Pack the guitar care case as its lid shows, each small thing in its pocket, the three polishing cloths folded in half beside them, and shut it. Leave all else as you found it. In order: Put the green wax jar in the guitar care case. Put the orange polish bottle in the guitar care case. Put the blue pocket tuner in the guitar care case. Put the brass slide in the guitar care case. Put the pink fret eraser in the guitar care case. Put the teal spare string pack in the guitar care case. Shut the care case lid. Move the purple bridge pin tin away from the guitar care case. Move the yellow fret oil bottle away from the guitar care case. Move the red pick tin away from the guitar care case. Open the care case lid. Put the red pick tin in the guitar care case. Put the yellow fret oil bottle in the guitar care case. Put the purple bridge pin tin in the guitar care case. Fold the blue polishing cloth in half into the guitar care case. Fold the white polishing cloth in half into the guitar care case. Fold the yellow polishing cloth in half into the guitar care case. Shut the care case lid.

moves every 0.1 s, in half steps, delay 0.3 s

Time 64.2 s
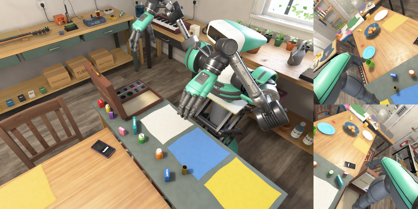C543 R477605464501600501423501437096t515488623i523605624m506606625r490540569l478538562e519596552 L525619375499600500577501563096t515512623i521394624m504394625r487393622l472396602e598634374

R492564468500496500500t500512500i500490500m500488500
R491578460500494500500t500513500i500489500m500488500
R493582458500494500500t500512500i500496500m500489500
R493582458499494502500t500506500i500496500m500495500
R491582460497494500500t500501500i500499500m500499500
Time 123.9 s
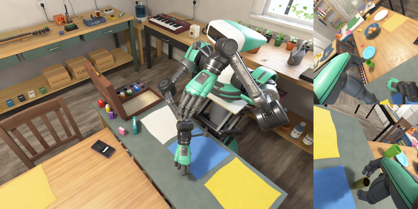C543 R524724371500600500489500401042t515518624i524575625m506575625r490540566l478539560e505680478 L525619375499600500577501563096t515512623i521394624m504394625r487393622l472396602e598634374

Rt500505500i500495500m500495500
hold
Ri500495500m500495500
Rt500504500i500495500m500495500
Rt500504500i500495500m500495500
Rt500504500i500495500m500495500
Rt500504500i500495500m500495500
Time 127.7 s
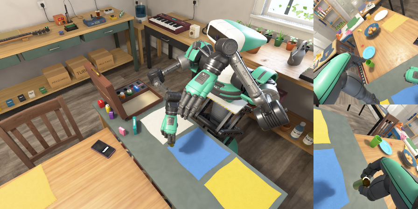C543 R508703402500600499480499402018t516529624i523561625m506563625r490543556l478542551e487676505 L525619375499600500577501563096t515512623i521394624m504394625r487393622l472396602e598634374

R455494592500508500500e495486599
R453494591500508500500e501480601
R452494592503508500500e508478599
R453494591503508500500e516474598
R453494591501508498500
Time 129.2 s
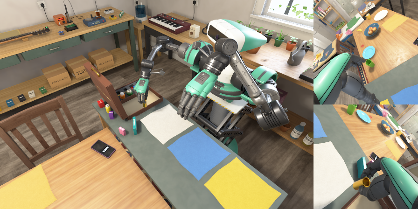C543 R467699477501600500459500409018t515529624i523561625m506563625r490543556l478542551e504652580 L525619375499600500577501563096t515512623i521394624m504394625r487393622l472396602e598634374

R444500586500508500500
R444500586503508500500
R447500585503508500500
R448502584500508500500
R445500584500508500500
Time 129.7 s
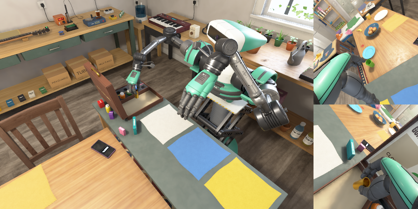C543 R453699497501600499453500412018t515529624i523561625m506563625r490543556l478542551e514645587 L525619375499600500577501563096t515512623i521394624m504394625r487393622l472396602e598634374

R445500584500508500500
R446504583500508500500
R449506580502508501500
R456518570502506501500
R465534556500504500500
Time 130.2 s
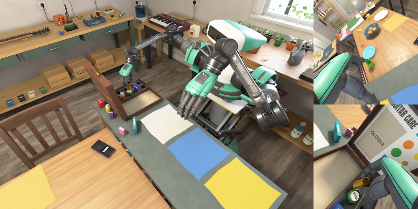C543 R437700523501600500446500416018t515529624i523561625m506563625r490543556l478542551e518643589 L525619375499600500577501563096t515512623i521394624m504394625r487393622l472396602e598634374

R474546538500504500500
R487550520
R495544509
R497530503
R500516500
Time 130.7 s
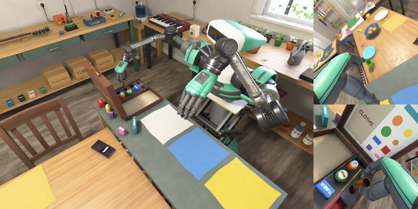C543 R427707538501600500442500419018t515529624i523561625m506563625r490543556l478542551e516645588 L525619375499600500577501563096t515512623i521394624m504394625r487393622l472396602e598634374

hold
hold
hold
hold
R500500500
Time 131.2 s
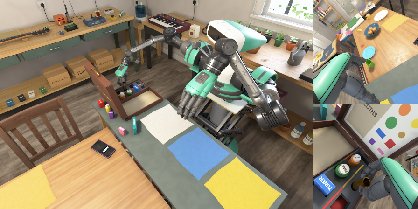C543 R427714539500600500442500419018t515529624i523561625m506563625r490543556l478542551e515646587 L525619375499600500577501563096t515512623i521394624m504394625r487393622l472396602e598634374

R500504500
R500506500
R500506500500500503500
R500508500
R500508500
R500508500
R500512500
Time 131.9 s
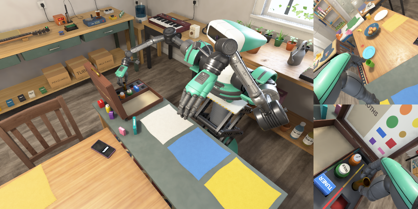C543 R426716539500600500442500419018t515529624i523561625m506563625r490543556l478542551e515646587 L525619375499600500577501563096t515512623i521394624m504394625r487393622l472396602e598634374

R500500500
hold
hold
hold
hold
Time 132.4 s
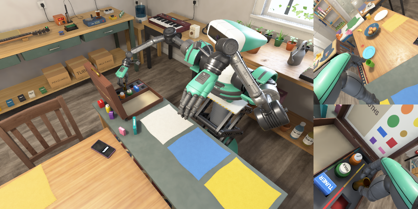C543 R427716539499600500442499419018t515528624i523560625m506562625r490543556l478542551e514646587 L526619375499600500577501563096t515512623i521394624m504394625r487393622l472396602e598634374

R500500500
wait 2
R502498501
hold
R503498500
R503500500
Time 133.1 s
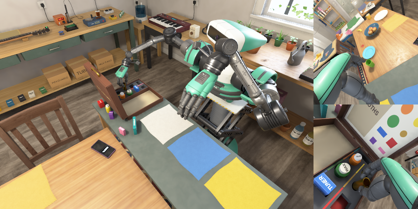C543 R427716539499600500442500419018t515528624i523560625m506563625r490543556l478542551e514646587 L525619375499600500577501563096t515512623i521394624m504394625r487393622l472396602e598634374

R502502501
R502506501
R500508500
R500510500
R500510500
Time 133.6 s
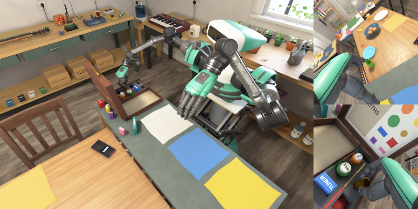C543 R427717539499600500442500419018t515528624i523560625m506563625r490543556l478542551e515646587 L525619375499600500577501563096t515512623i521394624m504394625r487393622l472396602e598634374

R500510500
R500508500
R500508500
R500508500
R503510500
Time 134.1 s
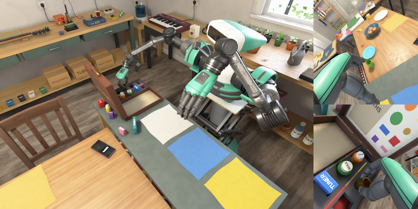C543 R427720539499600500442500419018t515528624i523560625m506563625r490543556l478542551e514647587 L525619375499600500577501563096t515512623i521394624m504394625r487393622l472396602e598634374

R503510500
hold
hold
Rt500511497i499495498m501495498
Rt500504499i500498499m500498499
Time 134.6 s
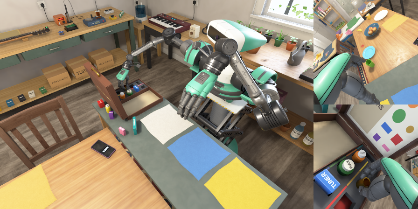C543 R427722539499600500442499419018t515528624i523560625m506563625r490543556l478542551e514647587 L525619375499600500577501563096t515512623i521394624m504394625r487393622l472396602e598634374

Rt500499500i500501500m500501500
Rt500499500i500501500
Rt500498500i500502500m500502500
Rt500498500i500502500m500502500
Rt500495500i500506500m500506500r500499501l500500501
R500500500i500508500m500506500r500498504l500498504
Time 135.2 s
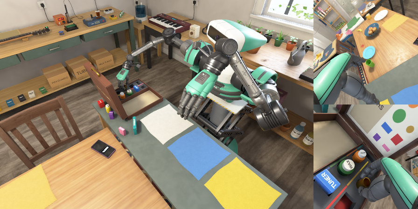C543 R427722539499600500442500419022t515526624i524562625m506565625r490543556l478542551e514647587 L525619375499600500577501563096t515512623i521394624m504394625r487393622l472396602e598634374

Rt500498500i500507500l501497504
Rr500498506l500499504
Rr500500504l500500502
Rr500500504l500500502
Rr500500502
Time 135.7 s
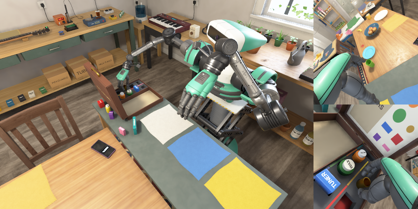C543 R427723539499600500442500419034t514522624i524571625m506571625r490541560l478539555e514647587 L525619375499600500577501563096t515512623i521394624m504394625r487393622l472396602e598634374

Rr500500502l500500502
Rr500500502
R500498500l500500502
R500492500r500499501l501499502
R500484500
R500468500
R501452498
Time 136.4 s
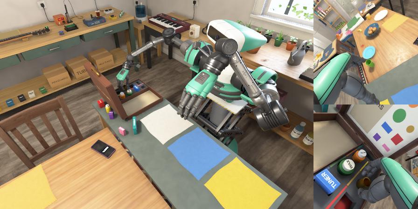C543 R427722539499600500442500419034t514523624i524571625m506571625r490541566l478540558e514647587 L525619375499600500577501563096t515512623i521394624m504394625r487393622l472396602e598634374

R505440494
R510434485
R519442469
R528458453502500501500
R533476439503500503500
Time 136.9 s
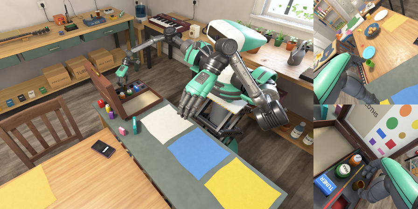C543 R427713538499600500442499419034t514523624i524571625m506571625r490540566l479539560e516645588 L525619375499600500577501563096t515512623i521394624m504394625r487393622l472396602e598634374

R539488429502500504500
R544494423502500504500
R545494421502500504500
R545494421503500503500
R545496421503500503500
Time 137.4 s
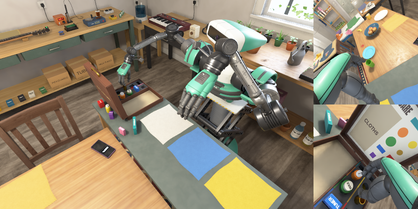C543 R435703525497600502442500419034t514523624i524571625m506571625r490540566l479539560e518641589 L525619375499600500577501563096t515512623i521394624m504394625r487393622l472396602e598634374

R545496421502500504500
R545496421
R545494421500500503500
R545496421502500504500
R544496420502500504500
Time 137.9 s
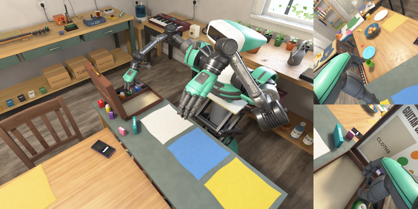C543 R448702501493600505442500419034t514523624i524571625m506571625r490540566l479539560e513642586 L525619375499600500577501563096t515512623i521394624m504394625r487393622l472396602e598634374

R542496419503500503500
R538496420503500503500
R531496420502500504500
R521498417503500505500e445568422
R508502414503500505500
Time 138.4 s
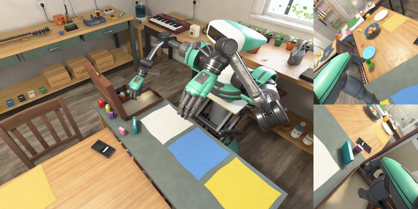C543 R460701480491599507442500419034t514523624i524571625m506571625r490540566l479539560e501657576 L525619375499600500577501563096t515512623i521394624m504394625r487393622l472396602e598634374

R494504415505500507500
R483506419503500505500
R466508427502500504500
R452510436502500504500
R440514444
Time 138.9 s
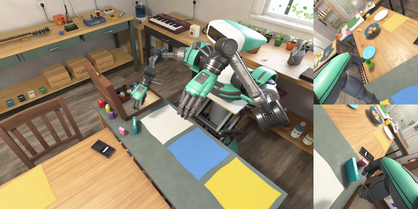C543 R462701457486598511442501419034t514523624i524571625m506571625r490540566l479539560e488673553 L525619375499600500577501563096t515512623i521394624m504394625r487393622l472396602e598634374

R432516451
R430522456
R434528465
R448532476
R462532487
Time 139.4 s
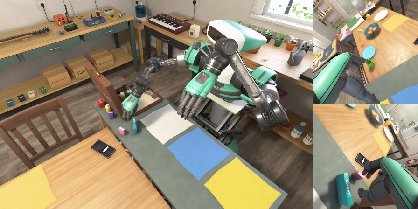C543 R448705441484598512442501419034t514523624i524571625m506571625r490540566l479539560e485677534 L525619375499600500577501563096t515512623i521394624m504394625r487393622l472396602e598634374

R477526494
R487516500
R494506501
hold
R500500500
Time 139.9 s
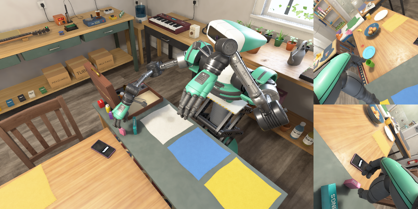C543 R437713436484598512442501419034t514523624i524571625m506571625r490540566l479539560e485679529 L525619375499600500577501563096t515512623i521394624m504394625r487393622l472396602e598634374

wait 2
R500504500500498500500
R500512500e501496506
R500524503500498500500
R499534502500496503500
R499538502
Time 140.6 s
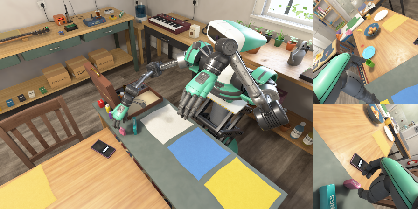C543 R436714436484598512443500418034t514523624i524571625m506571625r490540566l479539560e485679529 L525619375499600500577501563096t515512623i521394624m504394625r487393622l472396602e598634374

R499534502
R500522500
R502514501
hold
R500502500
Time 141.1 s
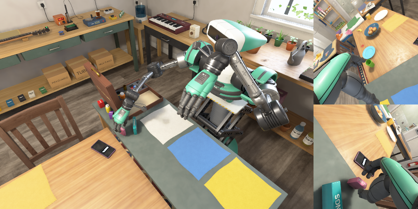C543 R436723436482598512444500417034t514523624i524571625m506571625r490540566l479539560e486682530 L525619375499600500577501563096t515512623i521394624m504394625r487393622l472396602e598634374

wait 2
Rt501502500i500498500m500498500
Rt501504500i500495500m500495500
Rt500504500
Rt500504500i500495500m500495500
Rt500503500i500495500m500495500
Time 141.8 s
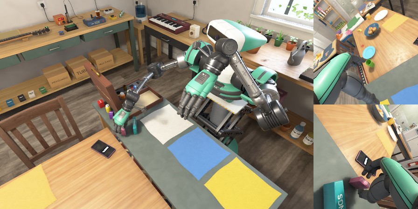C543 R436724436482598512444500417032t515524624i524570625m506570625r490540566l479539560e486682530 L525619375499600500577501563096t515512623i521394624m504394625r487393622l472396602e598634374

Rt500503500i500495500m501495500
Rt500503500i500495500m501495500
Rt500504500i500495500m500495500
Rt500504500i500495500m500495500
Rt500499500i500495500m500494500
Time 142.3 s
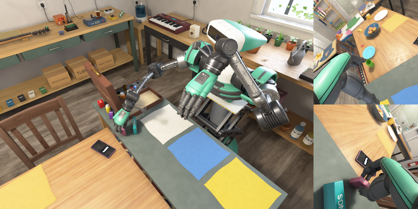C543 R436724436482598512444500417019t515528624i524563625m506563625r490540566l479539560e486682530 L525619375499600500577501563096t515512623i521394624m504394625r487393622l472396602e598634374

Rt500503499i500498499m500498499
Rt501509498i499498499m499498498r500501498l500501498
Rt501515496i499497498m499497497r500500497l501500497
Rt501513497l501500497
Ri499493498m500494498r500500497l501500497
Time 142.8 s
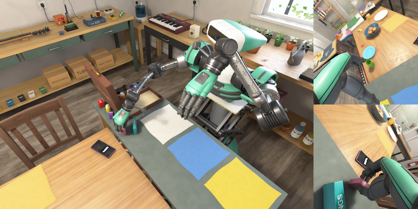C543 R436724436482598511444500417013t515529625i524557626m507557626r490540566l479539560e486682530 L525619375499600500577501563096t515512623i521394624m504394625r487393622l472396602e598634374

Rr500500497
Rl500500498
Ri499494498r499500497l500500498
hold
R500498500r500501497l500501498
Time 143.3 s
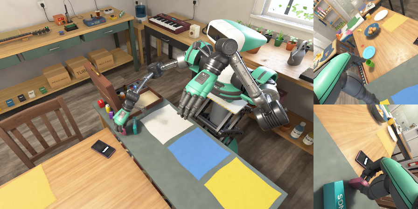C543 R436724436482598511444500417011t515532624i524558626m506558626r491540561l479539555e486682530 L525619375499600500577501563096t515512623i521394624m504394625r487393622l472396602e598634374

R502490501
R502482501
R502464501r499501499l500501499
R502446501
R508430506
R517424511r500501499l500501499
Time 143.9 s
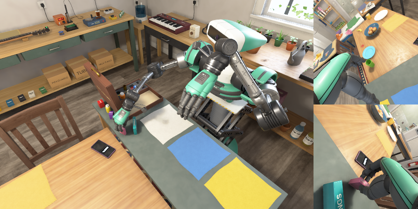C543 R436721436482598511444500417011t515532624i524558626m506558626r491541557l479540552e486681530 L525619375499600500577501563096t515512623i521394624m504394625r487393622l472396602e598634374

R531434522501502498500
R548450533
R563468546500504500500e503486554
R574480552500504500500e507486562
R575488557501504498500
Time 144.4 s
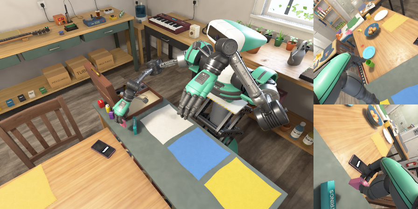C543 R441704439483598512443500418011t515532624i524558626m506558626r490542556l478542551e485676535 L525619375499600500577501563096t515512623i521394624m504394625r487393622l472396602e598634374

R571492562500506497500
R556494571500506497500
R540496578501506498500
R520498587501506498500
R503500595501506498500
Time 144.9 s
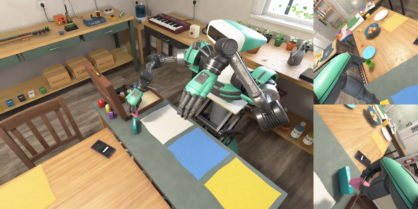C543 R458700453483598512441499420011t515532624i524558626m506558626r490542556l478542551e487673549 L525619375499600500577501563096t515512623i521394624m504394625r487393622l472396602e598634374

R495502599501506498500
R492502599501508498500
R490502599501508498500
R490502599501508498500e585410563
R490500602500506500500e594420552
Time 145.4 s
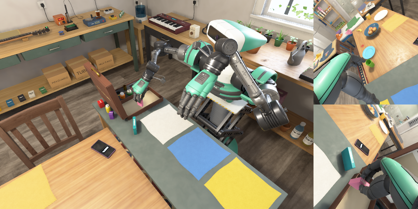C543 R463699479484598513436500424011t515532624i524558626m506558626r490542556l478542551e502655578 L525619375499600500577501563096t515512623i521394624m504394625r487393622l472396602e598634374

R488500601500506500500e592428538
R488502601501508498500e587440529
R490502599501508498500
R490500599500508500500
R491500601500508500500
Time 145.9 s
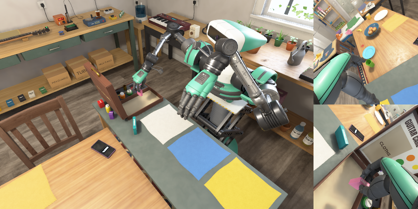C543 R460700506485598514431500428011t515532624i524558626m506558626r490542556l478542551e526634590 L525619375499600500577501563096t515512623i521394624m504394625r487393622l472396602e598634374

R490502599501506498500
R488502601501506498500
R486506597501508498500
R485512593
R483526581502504501500
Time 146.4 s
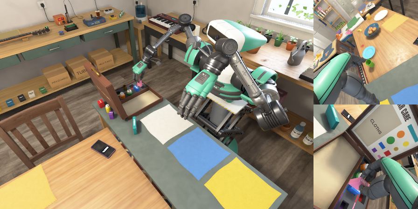C543 R457700531486598515426500433011t515532624i524558626m506558626r490542556l478542551e542626593 L525619375499600500577501563096t515512623i521394624m504394625r487393622l472396602e598634374

R482538567502504501500
R484546546
R487546526
R493536512
R498522506500500500500
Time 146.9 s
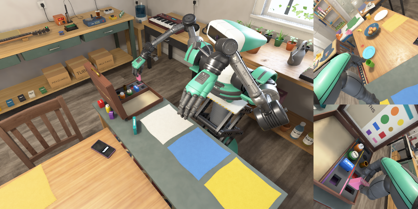C543 R452707555487598516422500437011t515532624i524558626m506558626r490542556l478542551e547629595 L525619375499600500577501563096t515512623i521394624m504394625r487393622l472396602e598634374

R500510503
hold
hold
hold
hold
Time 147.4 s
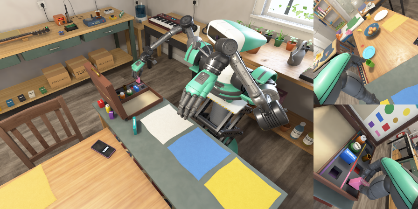C543 R451714558487598516422500437011t515532624i524558626m506558626r490542556l478542551e545630595 L525619375499600500577501563096t515512623i521394624m504394625r487393622l472396602e598634374

R498502499
R498504499500500503500
R500506497
R500506497e499506502
R498506499
R500508500
R500510500
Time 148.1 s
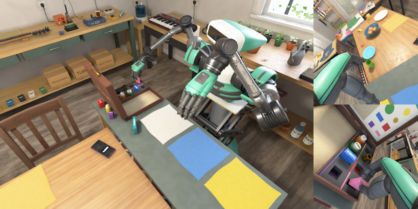C543 R450715557486598516422499437011t515532624i524558626m506558626r490542556l478542551e544631595 L525619375499600500577501563096t515512623i521394624m504394625r487393622l472396602e598634374

R501510498
R500498500
hold
hold
hold
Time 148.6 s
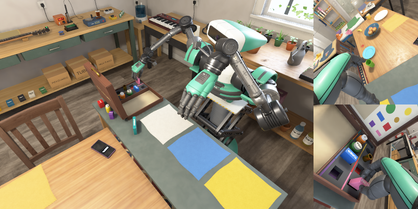C543 R450716557486598516422499437011t515531624i524558625m506558625r490542556l478542551e544631595 L526619375499600500577501563096t515512623i521394624m504394625r487393622l472396602e598634374

R502500501
hold
hold
hold
R503500500
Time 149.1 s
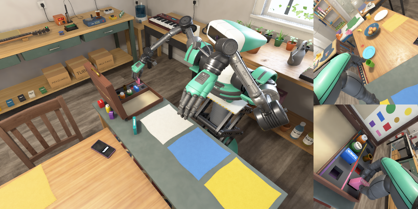C543 R450716557486598516422499437011t515531624i524558625m506558626r490542556l478542551e544631595 L525619375499600500577501563096t515512623i521394624m504394625r487393622l472396602e598634374

hold
R503500500
R502502501
R500504500
R500508500
R500510500
